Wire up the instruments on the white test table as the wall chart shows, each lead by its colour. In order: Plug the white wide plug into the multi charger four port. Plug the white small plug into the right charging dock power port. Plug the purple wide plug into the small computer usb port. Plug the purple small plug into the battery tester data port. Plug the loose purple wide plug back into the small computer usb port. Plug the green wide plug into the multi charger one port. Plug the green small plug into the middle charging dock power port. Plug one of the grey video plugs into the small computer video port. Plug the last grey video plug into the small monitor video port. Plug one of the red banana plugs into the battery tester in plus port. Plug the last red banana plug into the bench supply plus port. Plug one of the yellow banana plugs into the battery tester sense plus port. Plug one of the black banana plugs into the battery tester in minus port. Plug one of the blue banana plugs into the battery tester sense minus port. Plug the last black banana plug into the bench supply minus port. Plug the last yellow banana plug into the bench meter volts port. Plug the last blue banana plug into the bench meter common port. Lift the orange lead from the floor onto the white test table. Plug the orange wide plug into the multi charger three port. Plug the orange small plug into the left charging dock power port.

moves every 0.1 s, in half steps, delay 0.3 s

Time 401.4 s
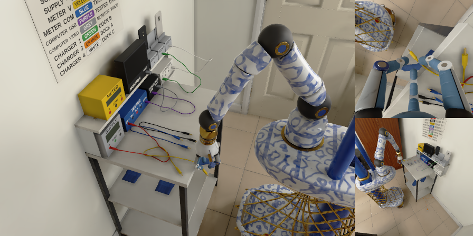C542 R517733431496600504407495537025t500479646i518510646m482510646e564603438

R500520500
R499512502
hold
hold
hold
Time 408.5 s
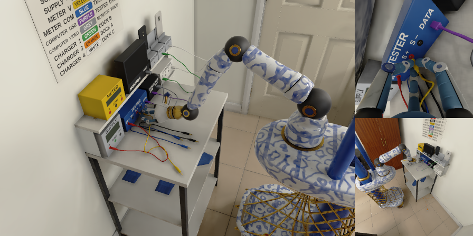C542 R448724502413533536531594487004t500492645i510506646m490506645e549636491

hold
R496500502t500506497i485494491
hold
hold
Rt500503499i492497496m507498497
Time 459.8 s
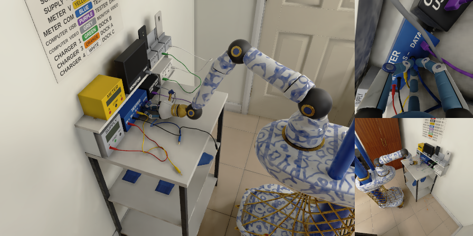C542 R450724513409520536519598493003t500492646i510507647m493505646e553646503

R480500509
R480500509
hold
hold
R483500509
hold
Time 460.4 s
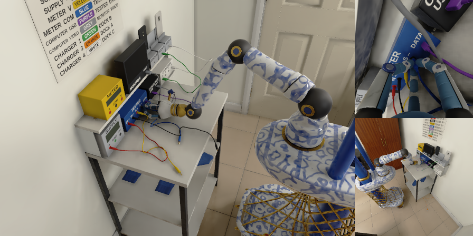C542 R450724513409521536519598493002t500493645i510507647m493505646e553646502

R484500508
hold
R484500508500500500500
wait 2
R491500505
R495500503t500517488i475484480m523486481
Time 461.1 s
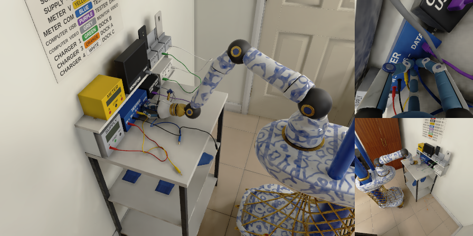C542 R449724514409521536520598493002t500493645i509507647m493505646e553646502

R499500502t500501497i493494493m505497494
R500500500t500489501i506502499m492505500
R503498500t500488501i509504500m490507501
R508498496t500488502i509504501m489507502
R514498496t500495501m491506502
R518496494t500500501i501501501m493504502
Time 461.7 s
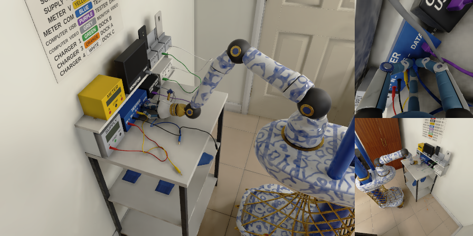C542 R449724514409521536520598493007t500489645i511507645m490505644e553646503

R526494490t500501500
R534492486m498501501
R543490481
R550488479m501499500e514472498
R553486478m503498499
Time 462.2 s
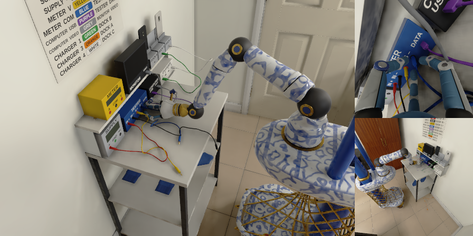C542 R452724512409521536520598493028t500479647i519511646m479512647e555644503

R549488480501500498500m504498499
R533492488510496490500
R517494495522492479500
R510490497537486466500m501499500
R509484495549480457500
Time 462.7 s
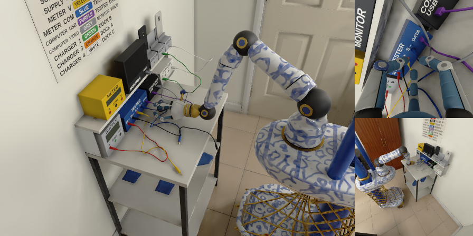C542 R466720507409521536520598493027t500479647i518511647m481511647e559637503

R512478494553478453500
R513474493556476452500
R516472490556474452500
R517472488554474451500e509436418
R521474486550472453500e512442418
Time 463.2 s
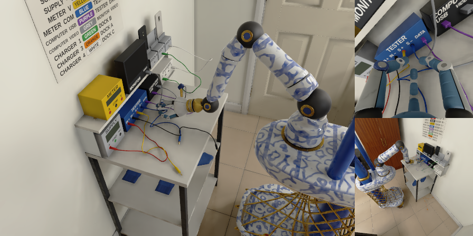C542 R470718505413536533546583530025t500479647i518511647m482510647e560623493

R525478484549470452500
R531484484546468452500
R536488480543466452500
R541492477540462450500
R548496472537458447500
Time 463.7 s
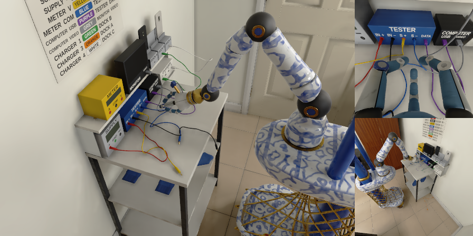C542 R475712502423554534557534575025t500479647i518511647m482510647e563607473

R557498466530454447500
R566500463524452445500
R578500457518452442500
R588502450513450442500
R601502447509450441500
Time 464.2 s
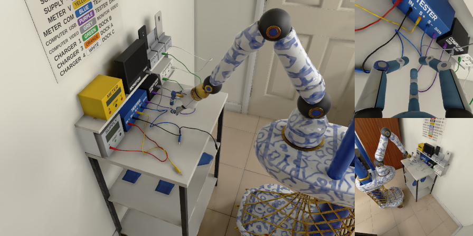C542 R488711495439574530527484595025t500479647i518511647m482510647e570599458

R609504446508450442500
R610512445508448442500
R608524445508444445500
R594544452507440452500
R578562460508436461500e472512493
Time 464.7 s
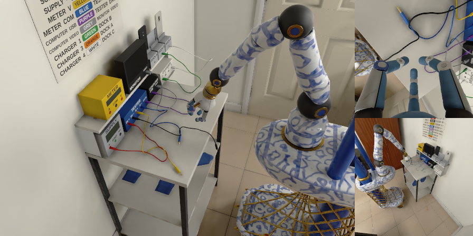C542 R513711482470593520471472591025t500479647i518511647m482510647e581592447

R547582473510436475500e442526489
R520590488509440489500
R501574496504454501500
R494548501502470507500
R496526502501484508500
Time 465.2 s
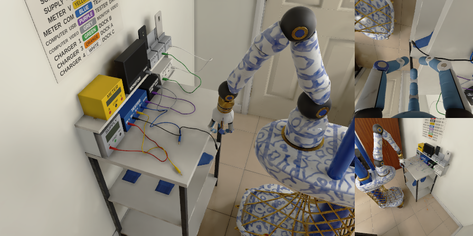C542 R535722471495598520423484562025t500479647i518511647m482510647e578594444

R497514500499492507500
R499504502499496504500
R499500502
hold
hold
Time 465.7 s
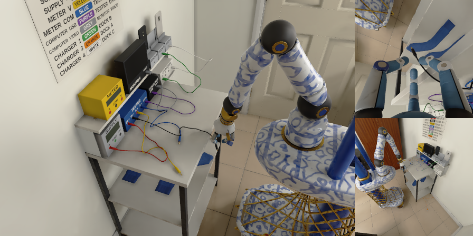C542 R535737471488597522408480535025t500479647i518511647m482510647e567600441

R498514503497500500500
R497530508494500501500
R494542511493500499500
R493546509492500501500
R494544508
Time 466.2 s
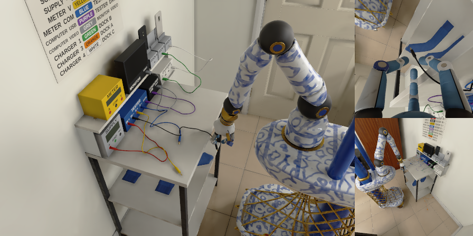C542 R535739471486597520408480534025t500479647i518511647m482510647e566601442

R495536506497500500500
R498524503
R499514504
R500506503
hold
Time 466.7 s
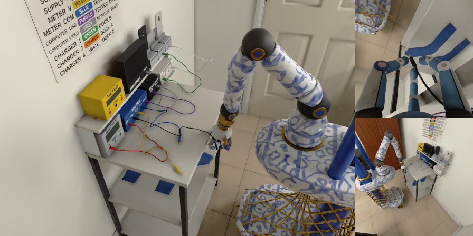C542 R533749473486598516408481535025t500479647i518511647m482510647e555609448

hold
R498498499t500505500i496497500m505497500
R496498499
Rt500505500i495497500m505497500
Rt500505500i495497500m505497500
Rt500505500i495497500m505497500
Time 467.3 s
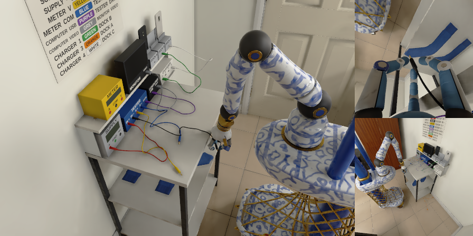C542 R533751473486598516408481535023t500480647i517510647m483510647e554611448

Rt500505500i495497500m505497500
Rt500505500m505497500
Rt500503498i495497497m505497497
Rt500505496i491495494m508495494
Rm508496494
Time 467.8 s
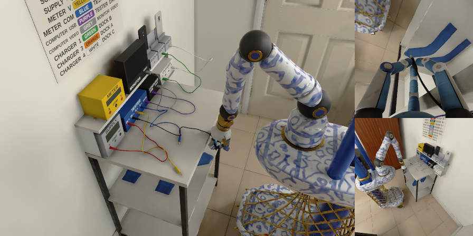C542 R532751473486598516408481535009t500487647i511506647m490506647e554611448

Ri493496496m507497496
hold
hold
R505492494498502496500t500509496i488493493m512495493
R510480487498504493500t500514492i482490488m518491488
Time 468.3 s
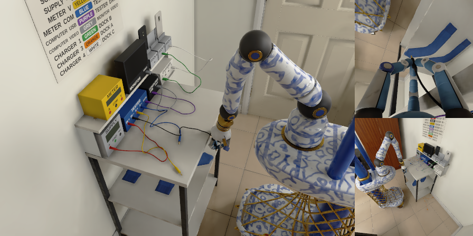C542 R532751473486598516408481535006t500488646i510505647m491504646e554611448

R523458475497506488500t500516492i480489487m519490487
R531438461497512482500t500515492i480489486
R534418448497518482500
R526402439496526486500i481488486m519490487
R499392438494538498500
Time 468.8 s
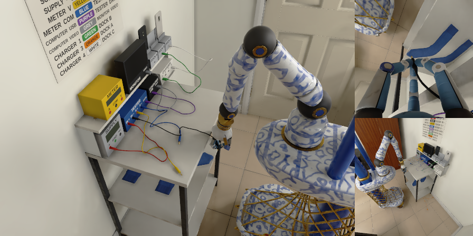C542 R535747470491599515408486537004t500490646i509505646m492504646e558606449

R468390444490550510500
R438402459487560520500
R417418472485566529500
R403438487481568533500
R394456498480566535500
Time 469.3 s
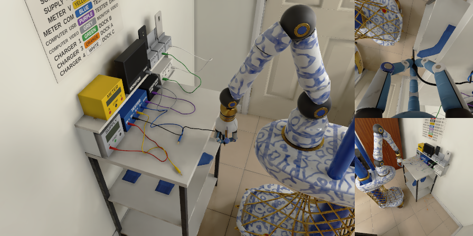C542 R537721456499599510422493562004t500490646i509506646m492504646e583591447

R388472506480562538500
R381486508480562541500
R379496511478562544500
R379504514478560547500
R384510515480558548500
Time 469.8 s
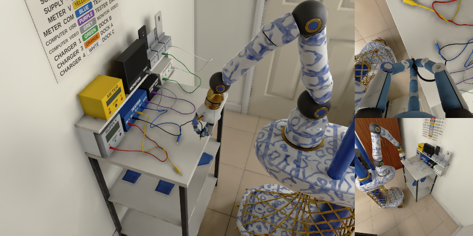C542 R512706452474597502473491596004t500490646i509506646m492504646e587590447

R388514516479558549500
R398516516476556550500
R408518516474556548500
R418520516473554547500
R425522514468552546500i482487487e433556513
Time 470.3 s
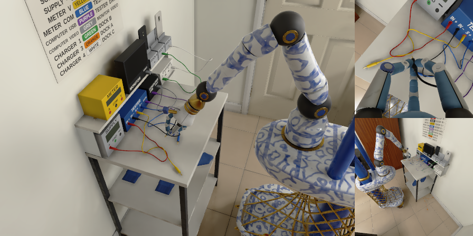C542 R480707454441581507527511596004t500490646i509506646m492504646e572597445

R435526514463550547500
R439530513460546547500
R445534515457542548500
R449536513453538547500
R452538513450534547500
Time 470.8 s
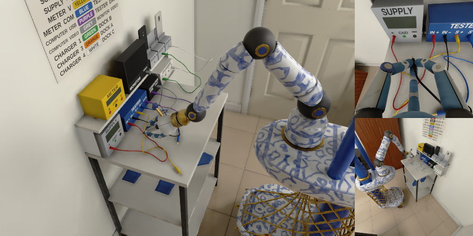C542 R457712458421557522555552565004t500490646i509505646m492504646e555610449

R456538511451530548500e449588529
R463534511455526544500e459582523
R470526509463520537500i481489487m519489487e469570519
R481518508473512527500
R491510505483506518500
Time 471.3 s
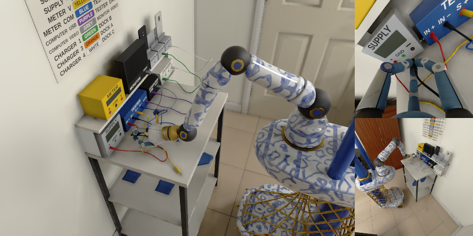C542 R445719462412537531544587521004t500490646i509505646m492504646e540630457

R496504502
hold
R500500500502500501500
hold
hold
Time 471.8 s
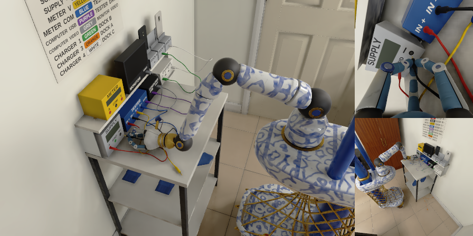C542 R439724464409523535522597492004t500490646i509506646m492504646e535641461

R495500503
R489500504500502503500
R489500504
R490500503
R489500504500500503500
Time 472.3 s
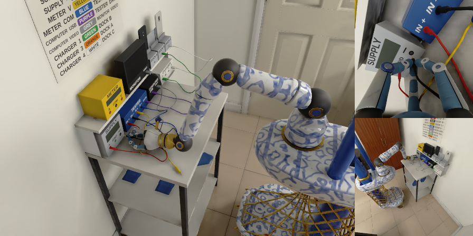C542 R438724464409522536521597492004t500490646i509506646m492504646e535642461

R489500504500502503500
R489502504
R489500504
R491500505
R491498505
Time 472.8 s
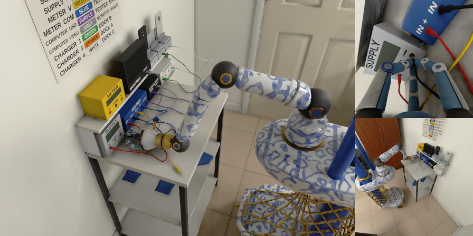C542 R435724465409520537519598492004t500490646i509506646m492504646e534644460

R488500506
R488500506
hold
R495498503
hold
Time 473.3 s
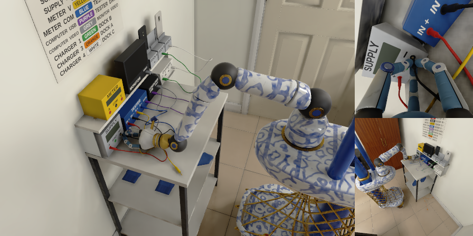C542 R433724466409520537518598492004t500490646i509506646m492504646e534646460

hold
R489498504t500521487i474484479m527485479
R485498506t500523484i471482475m529484475
R483498509t500523485m530484475
R480498509
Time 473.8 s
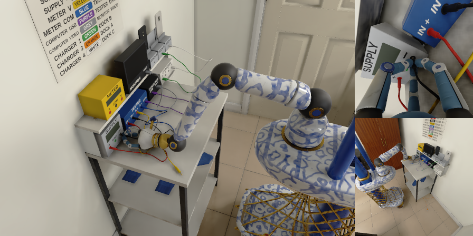C542 R432724466409520537519598492004t500490646i509506646m492504646e534646461

R477498510i471481475m529483475
R476498511
R481498508
hold
hold
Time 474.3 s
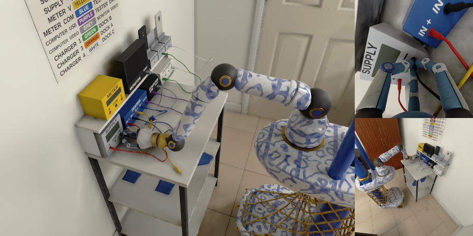C542 R430724467409520537519598492003t500491645i508507646m492505645e534647461

R488498506t500512494i484489490m516491490
R495500503t500500501i499500500m501500500
R496500502t500499500i501500500m499500500
R499500502t500499500i501500500m499500500
R503500500t500498499i501500499m499500499
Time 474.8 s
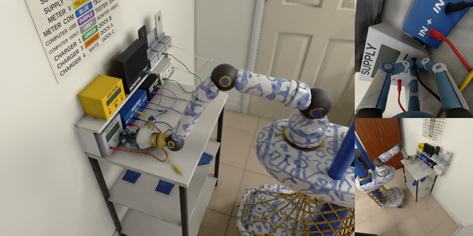C542 R430724467409521537519598492003t500491645i509507646m492505645e534647461

R507498498t500498499i501501499m498501499
R512498494t500492500i506503500m493504500
R519496492t500492501i508503500m493504501
R527494488i506501500
R534492486t500498501i502500500
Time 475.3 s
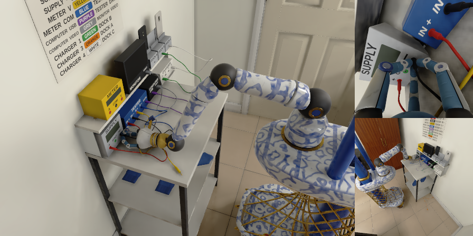C542 R431724467409520537518598492009t500488645i511509646m490506645e534647461

R544490484t500499501m498501501e509472489
R548490482501500498500
R538488484509496489500
R524486489519490477500
R522478489531480464500
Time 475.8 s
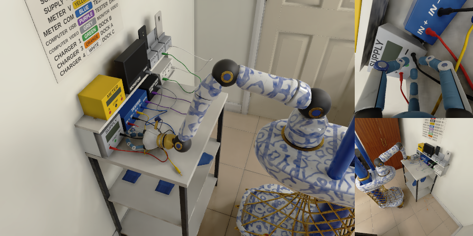C542 R439723464409520537519598492024t500480646i518511646m483510646e535641460

R527468486539474454500
R528462484540468453500
R526462480537464453500
R525468482533460455500
R525472482529458457500
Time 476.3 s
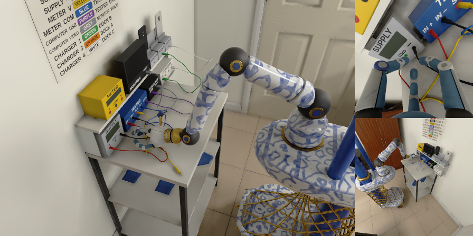C542 R447718460411534531540590516025t500480647i518511646m482510647e542627457

R523478480524456460500
R523482480519456464500
R525488482516454464500
R526492480513452464500
R529496480513452464500
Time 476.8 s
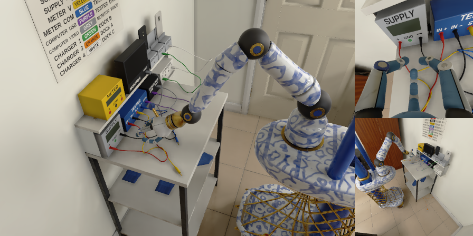C542 R453711454420557515555563555025t500480647i518511646m482510647e554610453

R533500481514450463500
R537500479514446463500
R539500480511444463500
R542502480511442463500
R546502478509440463500
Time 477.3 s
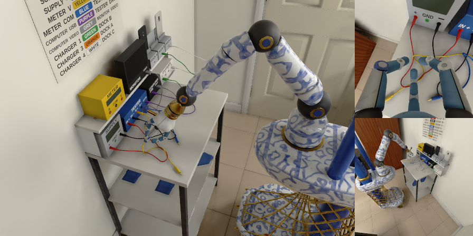C542 R463710448442581493537534586025t500480647i517511646m482510647e560605453

R547500476505436465500e482518526
R549500477499434466500
R551500477493432467500
R553500476491434467500
R545500482487444472500
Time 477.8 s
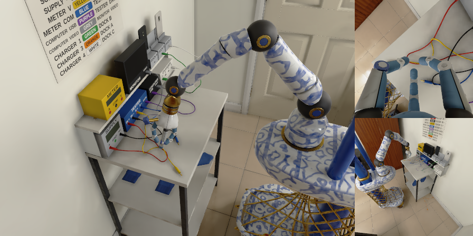C542 R474710442474595481499519598025t500480647i517511646m482510647e559607457

R535502485487456477500
R524502489488472486500
R515500494492484491500
R507500498497492495500
hold
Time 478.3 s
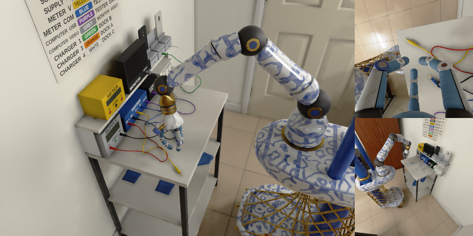C542 R489709437515594471451533581025t500480647i517510646m482510647e552614462

hold
hold
R497512488
R493526474500502500500
R490540464500504500500
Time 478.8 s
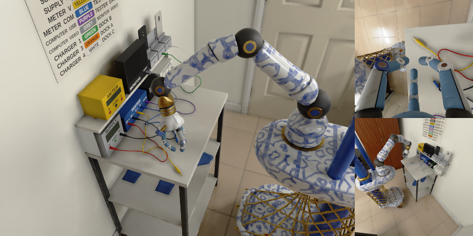C542 R491709436522593470446537576025t500480647i517510646m482510647e551616463

R493546461499504502500
R497552462499504502500
R502554466500504500500
R504548473
R505538481
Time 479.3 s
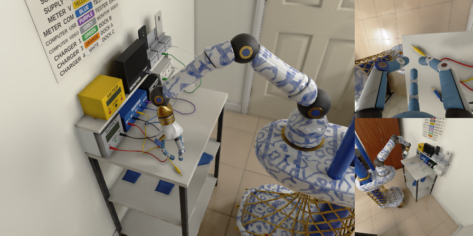C542 R490717429521593469448538577025t500480647i517510646m482510647e547620460

R506526489
R504516495
R501506498
hold
Ri501500501
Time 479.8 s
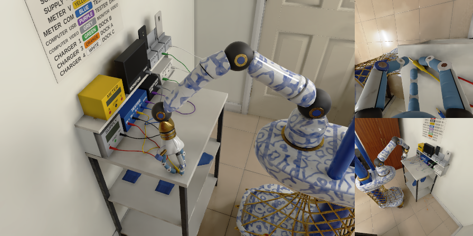C542 R491728423521593469449538577025t500480647i517510646m482510647e543625458

R501504498
Rt500503500i499500501m502500501
Rt500505500i497499501m504499501
R501502498t500505500i497499501
R501500498t500505500i496498500m505499500
Rt500505500i496498500m505498500
Rt500505500i496498500m505498500
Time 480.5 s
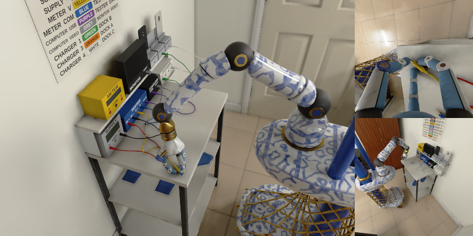C542 R491729422521593469449538578020t500482647i516509646m484508646e543625458

Rt500505500i496498500m504498500
Rt500505500i500501500m500501500
Rt500505500m500501500
Rt500502499i496498498m504498498
Rt500503497i491495496m509495495
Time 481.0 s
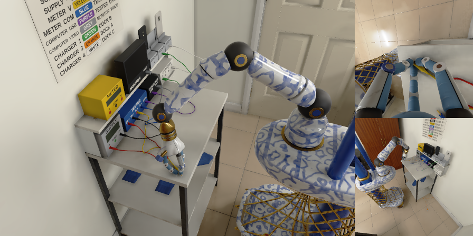C542 R491729422521593469449538577006t500491647i512506647m490505647e543625458

Rt500504497m510494495
R500502500i493497497m508496496
Ri494499498
Rm506498497
R500500500
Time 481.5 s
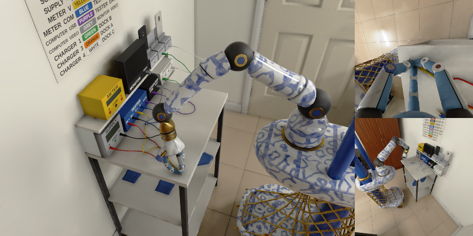C542 R491729422521593469449538577001t500493646i509504646m492504646e543625458

hold
hold
R504494501i493499497m507497497
R510486503
R527480511500492503500t500504498i493497496
R545480518503482505500t500505497m509496495
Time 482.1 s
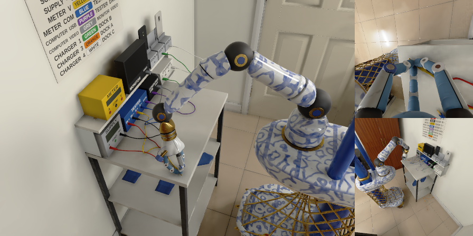C542 R491729422521593469449538577001t500493646i509504646m492503646e543625458

R561486526505472507500t500506497i491496495m510495494
R570492530508464506500i490495495m511495494
R575498531509458507500t500506496i490495494
R576502530508458509500
R576506530508458509500
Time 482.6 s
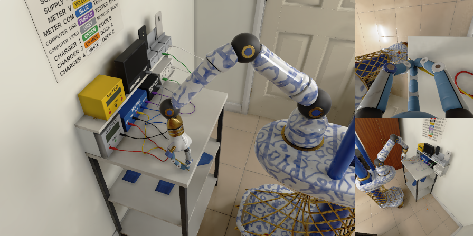C542 R500725426521594473439534572001t500494645i509504646m492504646e549617459

R574510526508460506500t500506497
R569516516506466505500
R561518510505476504500
R543514504503486502500
R527510498
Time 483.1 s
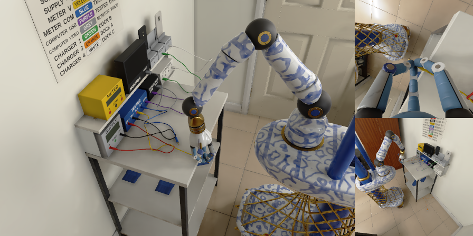C542 R519726434520597487415523546000t500494645i509504646m492504646e560606459

R510506497
hold
hold
hold
hold
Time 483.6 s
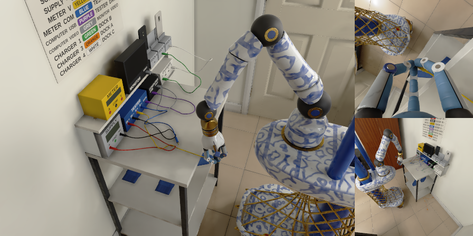C542 R529730436518598492409520536000t500494645i509504646m492504646e563603458

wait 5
Rt500505497i490496495m510495494
R500500500502500501500t500498499i496499497m503499497
R499498502t500490501i505504500m495504499
R496496502502500504500t500486502i509506501m491506501
R489494504503500510500i509507502m490506502
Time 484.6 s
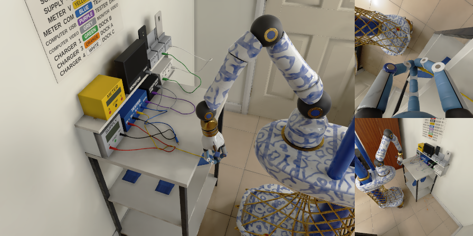C542 R528730436519598492409520537000t500494645i509504646m492504646e563603458

R485494506504500514500i505504501m494504501
R481490508508500516500t500498500
R477488510508500519500m499500500
R475490508509500520500
R478490508508500519500
